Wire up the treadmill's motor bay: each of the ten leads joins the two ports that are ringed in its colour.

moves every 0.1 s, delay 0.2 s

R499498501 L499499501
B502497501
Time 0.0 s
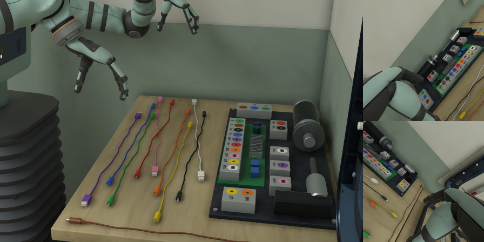C523 R462585494500600500597500474081t513490603i518589604m503590605e377554460 L500579602500600500403500526081t513510603i518411604m503411605e467588659

B507488503
B514477506
B520467509
B525459512
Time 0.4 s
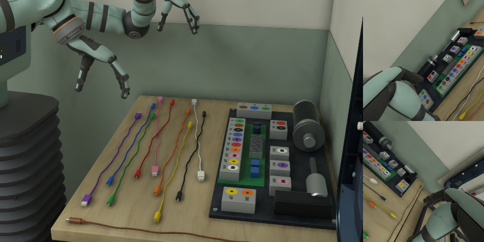C523 R464584491500600499597500475081t513490603i518589604m503590605e380554455 L501579600500600499403500525081t513510603i518411604m503411605e468588654

B530452514
B532448514
B532448514
B531450514
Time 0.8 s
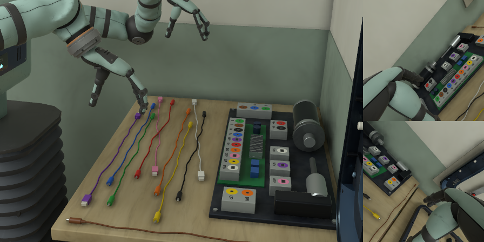C523 R476585470500600500598500479081t513490603i518589604m503590605e393554433 L509579581500600500402500521081t513510603i518411604m503411605e472588636

B529454513
B524460511
B518470509
B512481506
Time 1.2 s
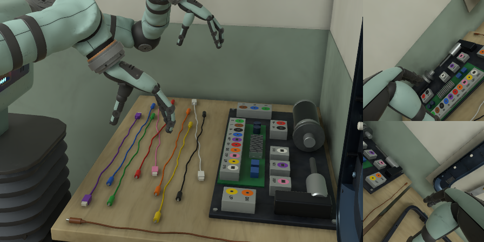C523 R488585452500600500598500483081t513490603i518589604m503590605e406554411 L516579563500600500402500517081t513510603i518411604m503411605e477588618

B506491502
hold
hold
hold
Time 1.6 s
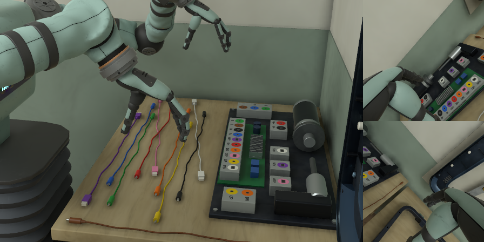C523 R490585448500600500599500484081t513490603i518589604m503590605e410554406 L518579559500600500401500516081t513510603i518411604m503411605e479588613

hold
hold
R500500499
hold
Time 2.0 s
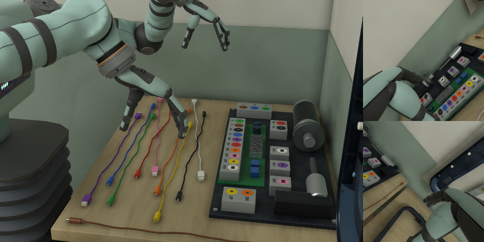C523 R490585448500600500599500483081t513490603i518589604m503590605e410554406 L518579559500600500401500517081t513510603i518411604m503411605e479588613

hold
hold
Li499500500m500504500
Li498500500m500524497
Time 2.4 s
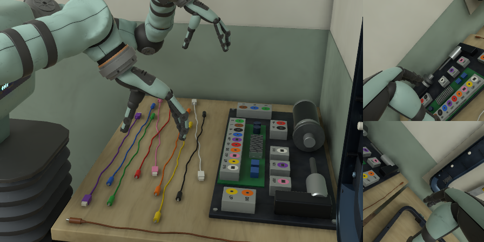C523 R490585448500600500599500484081t513490603i518589604m503590605e409554406 L518579560500600500401500517081t513510603i518411604m503411605e479588613

Li496500500m501545480
Li496500500m501545466
Lm501528462
Lm500510479
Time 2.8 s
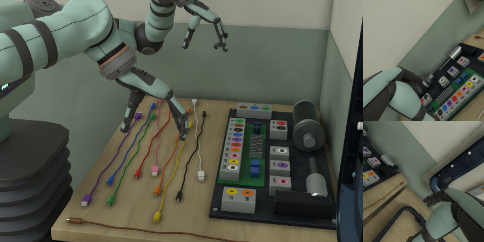C523 R490585448500600500599500484081t513490603i518589604m503590605e410554406 L518579559500600500401500517066t513510603i514411604m504453588e479588613

hold
Lm501501495
hold
Ri499500500m500496500
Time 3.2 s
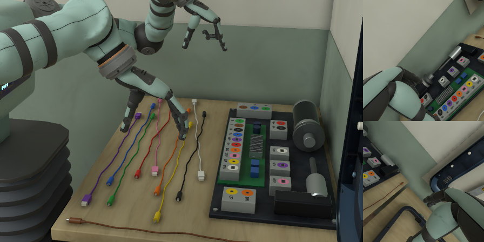C523 R490585448500600500599500484081t513490603i518589604m503590605e409554406 L518579559500600500401500517060t513510603i513412604m505463566e479588613

Ri498500500m500476497 Lm500500499
Ri496500500m501455480
Ri496500500m501455466
Rm501472462
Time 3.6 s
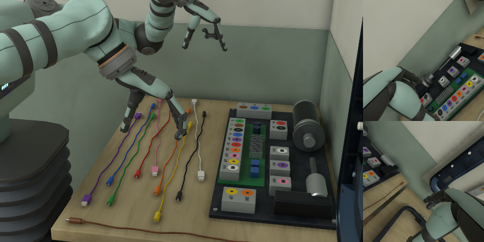C523 R490585448500600500599500484075t513490603i516589604m504565601e409554406 L518579559500600500401500517060t513511603i513412604m505463562e479588613

hold
hold
Rm500499496
hold
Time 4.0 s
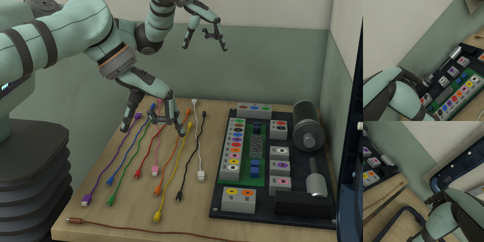C523 R490585448500600500599500484060t513490603i513588604m505537564e409554406 L518579559500600500401500517060t513511603i513412604m505463562e479588613

R498493501e501495501 L498493501e499497498
R498485501e499486502 L498485501e497489496
R498477501500500499500e498478502 L497477501500500499500e495483495
R497473501e499476503 L497473501e495480493
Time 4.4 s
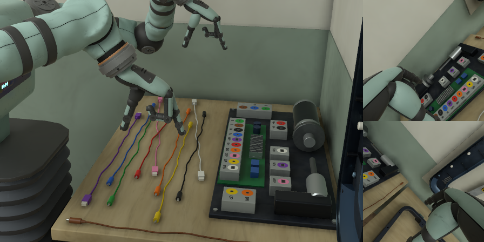C523 R490582448500600500599500483060t513489603i513588604m505537562e409551406 L518576559500600500401500516060t513511603i513412604m505463562e478585612

R498473501e500476503 L498473501e496480492
R500477501e501478503 L499477501e495482492
R501479501e501478503 L501480501e495484492
R501483500e501479502 L501484500e495488492
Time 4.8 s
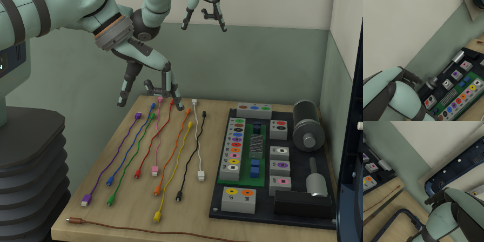C523 R490571448501600500599500483060t513489603i513588604m505537562e408541407 L517565560501600500401501516060t513511603i513412604m505463562e476576610

R500491500e500485501 L500491500500500501500e494494493
R499497501500500501500 L499497501
hold
hold
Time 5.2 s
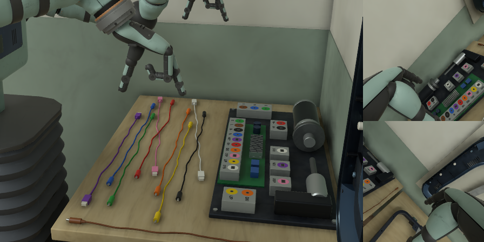C523 R490566448500600500599500484060t513489603i513588604m505537562e408534408 L518561559499600500401499517060t513511603i513412604m505463562e474572608

R500497501
hold
L499497501500500499500
L501498504502500498500
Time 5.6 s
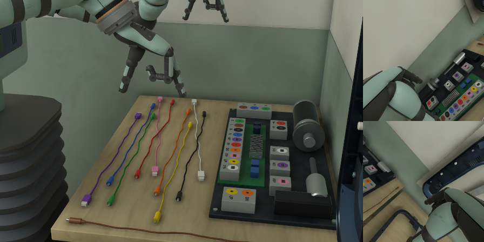C523 R491567448499600500599501484060t513489603i513588604m505537562e408534408 L518561559499600500401499517060t513511603i513412604m505463562e474572608

L505499508505500495500
L509499513508500492500
L513499518512500489500
L517497523516500486500e497505507
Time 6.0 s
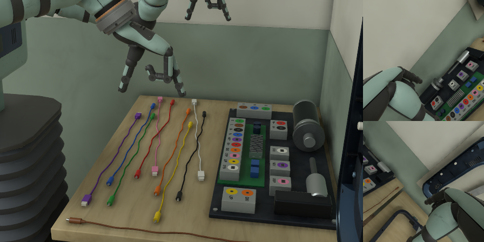C523 R490567448499600500599501484060t513489603i513588604m505537562e408534408 L521561563506600507402505517060t513511603i513412604m505463562e474573609

L519494527520500483500e497505509
L519490531524500481500e496507510
L519486532529500479500e494509510
L517479532533501478500
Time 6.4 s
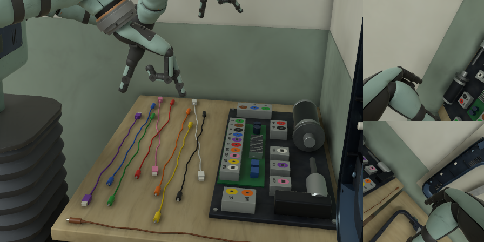C523 R490567448499600500599501484060t513489603i513588604m505537562e408534408 L530559575529589536405523521060t513511603i513412604m505463562e472576613

L514472530537501477500
L509467526542501476500e491512514
L504461519546500475500e490512514
L497456510549499474500e489511514
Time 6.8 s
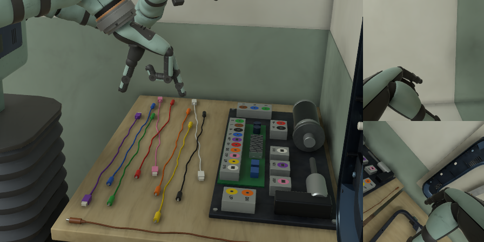C523 R490567448499600500599501484060t513489603i513588604m505537562e408534408 L537547589554543573416537540060t513511603i513412604m505463562e469579619

L490455499553498475500e488511515
L482458486556497475500e488511516
L475465472559496474500e487510516
L469474459561494474500e487509516
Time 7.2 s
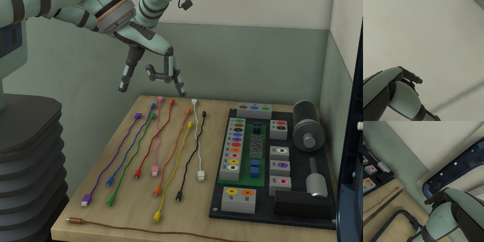C523 R490567448499600500599501484060t513489603i513588604m505537562e408534408 L534525588552459575427523564060t513511603i513412604m505463562e464584625

L466487450562492473500e487508514
L467502445563490472500e487508513
L471517443564488472500e488507511
L476534445564486471500e489507510
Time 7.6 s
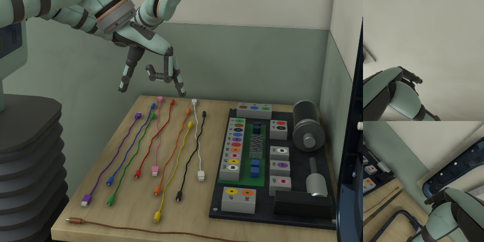C523 R490567448499600500599501484060t513489603i513588604m505537562e408534408 L519518565518402509422492562060t513511603i513412604m505463562e458588631

L483552450564486470500e490506509
L490568459565487471500e490506508
L497581471564488473500e490505508
L503589486563490475500e491502509
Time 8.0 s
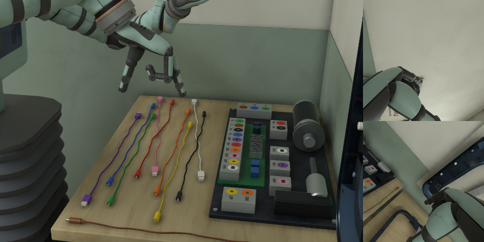C523 R490567448499600500599501484060t513489603i513588604m505537562e408534408 L511541540487437423406484529060t513511603i513412604m505463562e453591634

L507592503563493478500e492501509
L511592520562494481500e492502508
L513586535559495484500e492502507
L512577547557497487500e493502506
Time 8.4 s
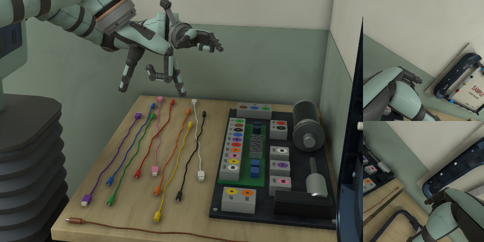C523 R490567448499600500599501484060t513489603i513588604m505537562e408534408 L515585540492529405400501508060t513511603i513412604m505463562e449594638

L511566557555498490500e493502505
L509554562551498493500e494502504
L505542563547498495500e494501504
L502531561542498497500e495502503
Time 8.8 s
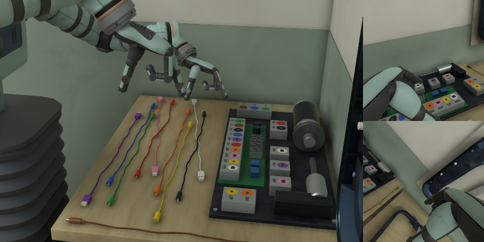C523 R490567448499600500599501484060t513489603i513588604m505537562e408534408 L520617565505590456401510510060t513511603i513412604m505463562e445595641

L500521557538498499500e496502502
L499514551533498500500e498502501
L498508543528498501500e498501501
L497503535523498502500e499501500
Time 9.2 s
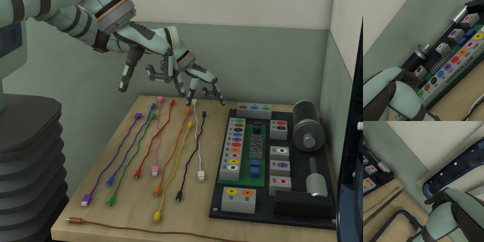C523 R490567448499600500599501484060t513489603i513588604m505537562e408534408 L521629592507599512401506513060t513511603i513412604m505463562e442595643

L497500526517498501500e499501499
L497499517511499501500e499501499
L497499509506499501500e500501499
hold
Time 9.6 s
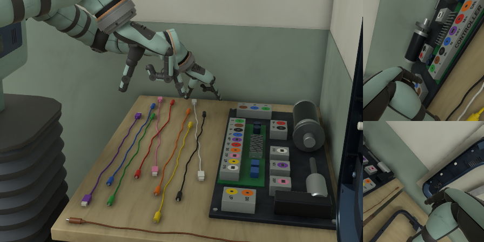C523 R490567448499600500599501484060t513489603i513588604m505537562e408534408 L520630606505592538401500512060t513511603i513412604m505463562e441596643

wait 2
L499498500
hold
L499497500
L498497500
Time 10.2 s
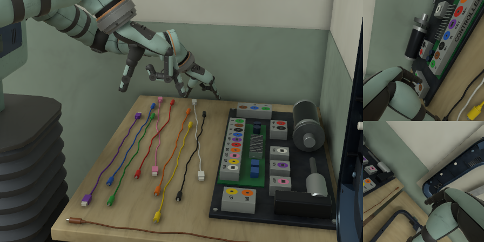C523 R490567448499600500599501484060t513489603i513588604m505537562e408534408 L520630606504592540401500511060t513511603i513412604m505463562e441596643

hold
hold
hold
R499499501
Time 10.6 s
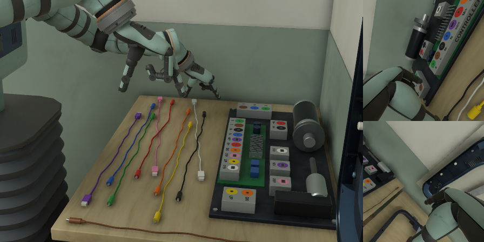C523 R490567448499600500599501484060t513489603i513588604m505537562e408534408 L519629606504592540401500511060t513511603i513412604m505463562e441596643

R500500505503500499500
R502503512507500499500
R505506521512501500500e508504502
R507509530518502501500e511505503
R508510539523502502500e514508504
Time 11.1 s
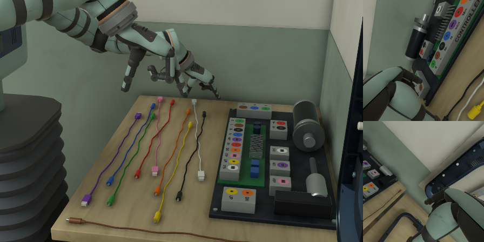C523 R492569453500599511599502483060t513489603i513588604m505537562e410535408 L519629606504592540401500511060t513511603i513412604m505463562e441596643

R508510548529504503500e515511504
R507509555535506505500e518516505
R506505560541508508500e520520507 L499498500
R506500563546511513500e520520508
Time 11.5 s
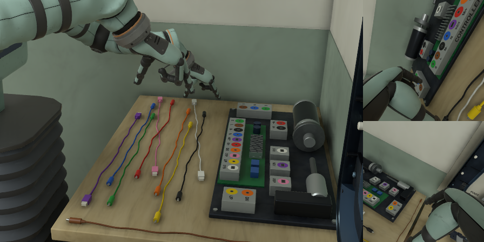C523 R496573475497586551597515480060t513489603i513588604m505537562e416540410 L519629606504592540401500511060t513511603i513412604m505463562e441596643

R506495564551513519500e521524510
R507488562555515524500e523527513
R510485555559518531500e521531514
R515484545562520538500e521533517
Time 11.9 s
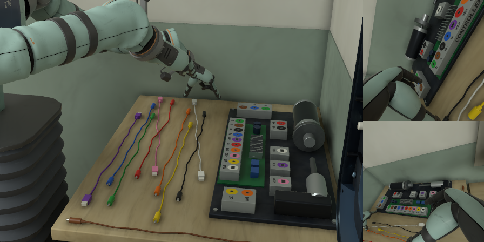C523 R499569504495528596583554489060t513489603i513588604m505537562e426549415 L519629606504592540401500511060t513511603i513412604m505463562e441596643

R521485535563520543500e520534520
R526494524565521548500
R530504514566521552500
R532516509565521551500e516539530
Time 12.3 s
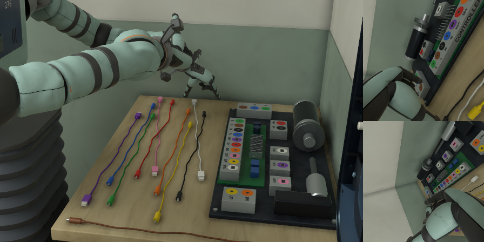C523 R509562520535447577538584540060t513489603i513588604m505537562e435563423 L519629606504592540401500511060t513511603i513412604m505463562e441596643

R530524509561521546500e517535536
R525528510557522540500e517532541
R521529507554524536500e517526543
R520534497553527535500e515518540
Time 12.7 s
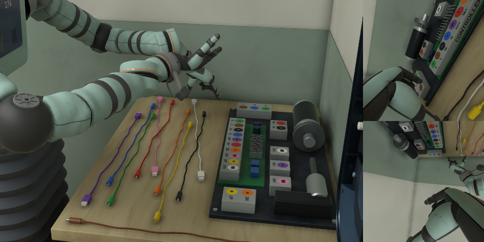C523 R525571522588453504514534593060t513489603i513588604m505537562e442579438 L519629606504592540401500511060t513511603i513412604m505463562e441596643

R517539486553530536500e512511535 L499498500
R509543481551533536500e510505530
R499544482547534533500e509502527
R490542487540534529500e508501525
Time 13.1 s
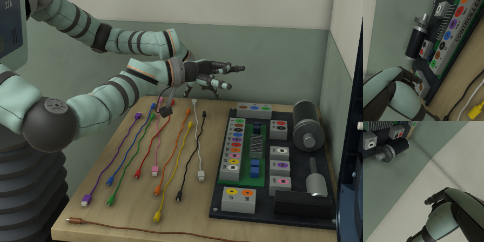C523 R532591516585523452552478582060t513489603i513588604m505537562e447584453 L519629607504592540401500511060t513511603i513412604m505463562e441596643

R483537492533533526500e507500524
R478531497527532522500e506499522
R476525500521529519500e506499521
R476519502516526516500e504499519
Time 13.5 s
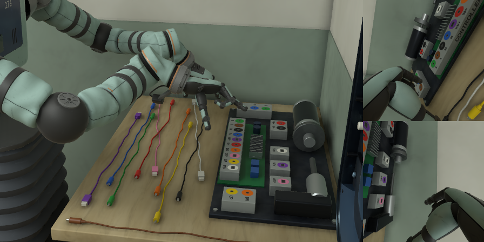C523 R525610512539576447592475532060t513489603i513588604m505537562e449585463 L519629607504592540401500511060t513511603i513412604m505463562e441596643

R478513503511522513500e503499517
R480508503508518511500e503498514
R483506503506514508500e502499512
R487504503504511506500e502499510
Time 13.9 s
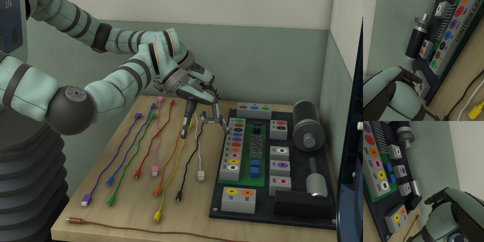C523 R514617514505589455600492496060t513489603i513588604m505537562e451585469 L519630607504592540401500511060t513511603i513412604m505463562e441596643

R490502502502508505500e502498508
R493500501501504503500e501499505
hold
hold
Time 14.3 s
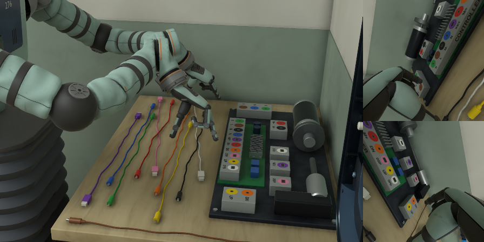C523 R510619515493591459599500484060t513489603i513588604m505537562e451584472 L519629607504592540401500511060t513511603i513412604m505463562e441596643

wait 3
R498497498
hold
hold
R498498499
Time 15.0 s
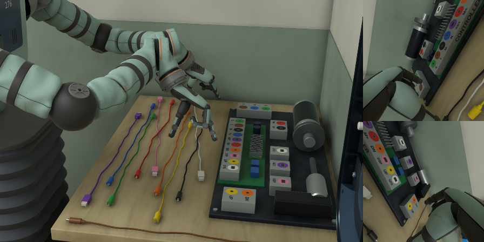C523 R510619515493591459599500484060t513489603i513588604m505537562e451584472 L519629607504592540401500511060t513511603i513412604m505463562e441596643

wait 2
R492514494499500500500t500505501i500494501 L501504517502500499500t500495501i500506501
R485531488497500500500t500509500i500489495 L504510534504499499500t500491500i500511495
R484537487497500500500t500512495i500488491 L505514540504499499500t500488495i500512491
R486538488498501500500t500513488i500491488 L504518538503499499500t500487488i500509488
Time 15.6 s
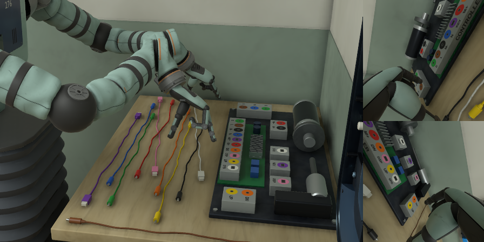C523 R508623513493591458599500484055t513492604i513584606m505537562e449588470 L520631612504591542401500511055t513508604i513416606m505463562e439594646

R488539490498501500500t500512487i500492489e493511495 L503525532503499500500t500488487i500508489
R491537493498500501500t500511491i500490494 L502529524503499500500t500489491i500510494
R496523495t501511496i501490497 L501518513t501489496i501511497
Ri500496499 L500505503i500504499
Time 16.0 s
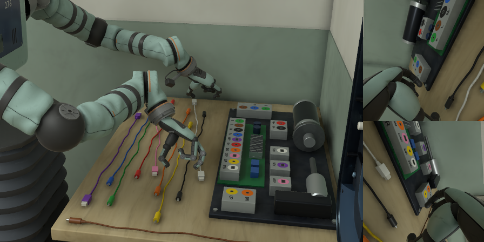C523 R502641509493589454599499483032t513508593i513569593m505537562e445594468 L522641628504589546400500509032t513492593i513431593m505463562e435594649

R498499499t500509498i501493498m500500499 Lt500491498i501507498m500500499
Rt499499499i500498500m501500500 Lt499501499i500502500m500500501
Rt500499500i500498501 Lt500501500m500500501
Rt501499500i500500501 Lt501501500i500500501m500500501
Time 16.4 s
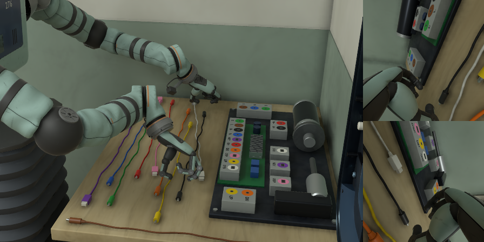C523 R502645508492588454599500483017t514519590i514560591m505537562e445595467 L523645630504588547400500509017t514481590i514440591m505463562e435594649

Rt501502500 Lt501498500
Rt501508498i502491496m500500499 L499498498t501492498i502509497m500500498
Rt501517494i503482491m500500497 Lt501483494i503518491m500500497
Rt500500501i500501501m499500500 Lt500500501i500498501m500500499
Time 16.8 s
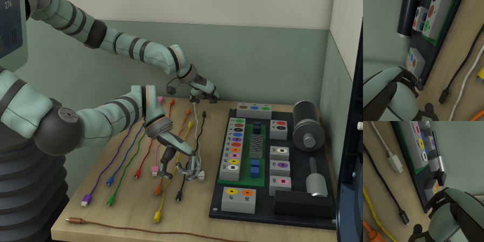C523 R502645508492588454599500483017t514519590i514559592m506537562e445595468 L523645630504588547400500509017t514481590i514441591m505463563e435594649

Lm500500501
Ri498511505
R499502499496500500500m500500501 L499502499505500499500
R499510500488499501500 L499509499512499499500
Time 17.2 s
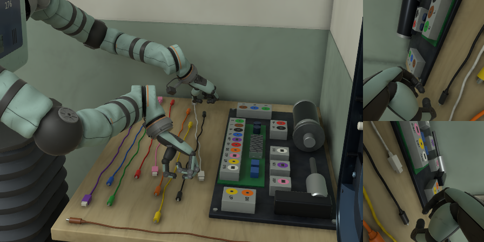C523 R502645508492588454599500483011t514522590i515556591m505536562e445595467 L523645629504588547400500509012t514478590i515443591m505463562e435594649

R500515500483499503500t500499500 L498514499517499498500t500501500
R500516500482499503500 L498516499518500498500
R499514500486499502500 L499515499514500499500
R499512500 L499512499507500499500
